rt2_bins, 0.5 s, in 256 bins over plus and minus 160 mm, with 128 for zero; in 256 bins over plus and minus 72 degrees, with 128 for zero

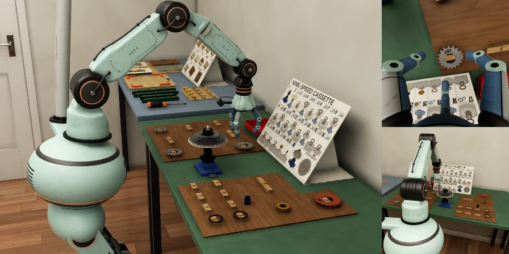R 557 -43 81, -2 0 -100, 78 62 -1, 87, tips 0 -51 147, 45 26 147, -44 26 147. Base. Camera -362 -1550 718, 40 86 -33, 91 -42 -1

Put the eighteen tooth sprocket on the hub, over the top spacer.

0 140 135 101 128 128 128 99 128 128 128 128 128 128 128 128 128 128 128 128
